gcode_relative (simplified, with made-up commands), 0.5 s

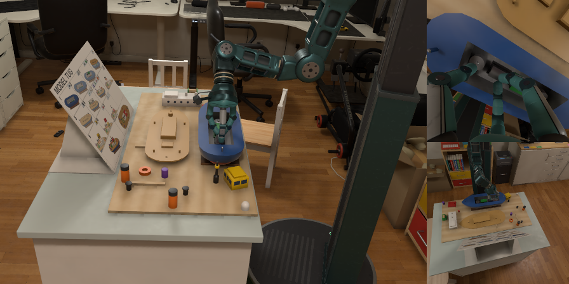R 371 171 81, -3 6 -100, 30 -95 -7, 32, tips 0 -52 153, 9 5 153, -9 5 152. Base. Camera 105 1292 716, 21 -84 -51, -96 -28 6

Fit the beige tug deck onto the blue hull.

G91 G1 X-0.1 Y-0.1 Z17.0 A0.0 B0.0 C0.0 S32.0
M100 (index) 0.3 0.4 1.3
